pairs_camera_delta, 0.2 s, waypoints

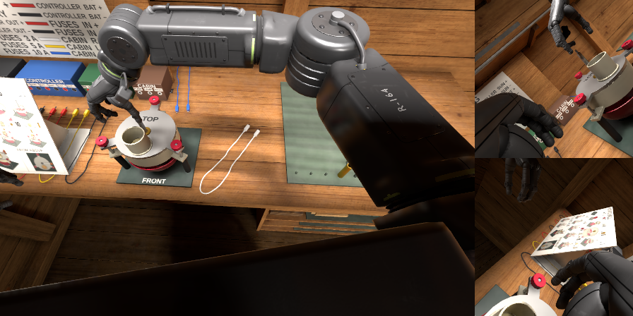R -264 -90 466, 0 50 87, -100 -3 2, 54, tips 13 0 105, 17 80 106, 4 53 96, -8 34 55, -18 32 49. L -477 73 433, 15 11 98, -33 94 -5, 32, tips 13 -17 105, 20 -62 105, 5 -61 105, -8 -34 56, -18 -33 50. Base. Camera 1444, 0 -50 -87

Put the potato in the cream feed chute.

R: position x=+0 y=+0 z=+0 grip=+7 thumb thumb_x=+0 thumb_y=-11 thumb_z=-2 index index_x=-5 index_y=+9 index_z=-2 middle middle_x=+1 middle_y=-18 middle_z=-31 ring ring_x=+0 ring_y=+0 ring_z=+0 little little_x=+0 little_y=+0 little_z=+0 | L: position x=+0 y=+0 z=+0 rotation rx=-0.1 ry=-0.1 rz=+0.5 grip=-1 thumb thumb_x=+0 thumb_y=+0 thumb_z=+0 index index_x=+0 index_y=-1 index_z=+0 little little_x=+0 little_y=+0 little_z=+0 | base forward=+0 left=+0 turn_left=+0.0
